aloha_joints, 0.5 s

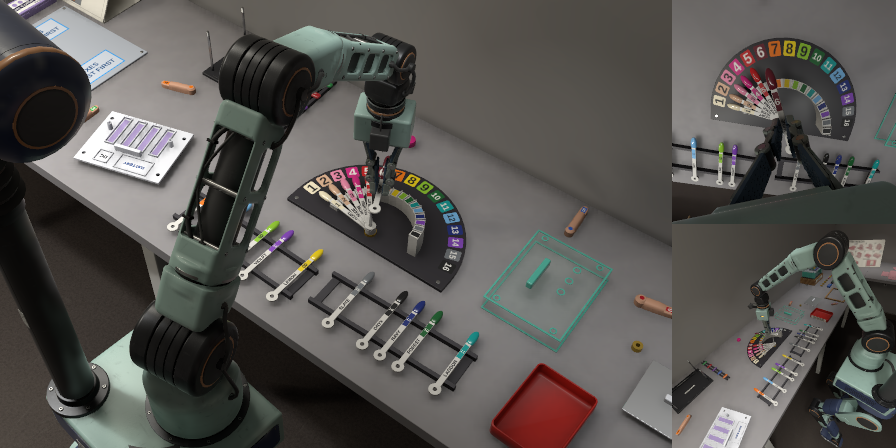R joints -13 33 -2 92 1 55 -20, 549 110 116, 0 0 -100, 51 -86 0, 9. Torso joints 310. Base. Camera -277 -563 1238, 47 45 -76, 69 -72 0
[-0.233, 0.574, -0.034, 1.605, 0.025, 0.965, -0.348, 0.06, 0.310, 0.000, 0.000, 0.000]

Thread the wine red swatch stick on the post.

[-0.254, 0.629, -0.020, 1.548, 0.017, 0.966, -0.347, 0.00, 0.310, 0.000, 0.000, 0.000]
